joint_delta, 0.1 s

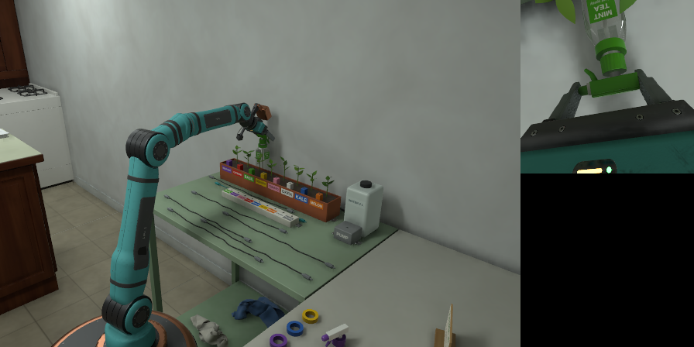R joints -20 12 81 -16 38 20, 905 272 240, 76 10 -64, -14 99 0, 85. Base. Camera -296 -1232 816, 57 73 -37, 79 -61 1

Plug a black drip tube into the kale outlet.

R465510486465513549496 B500500500
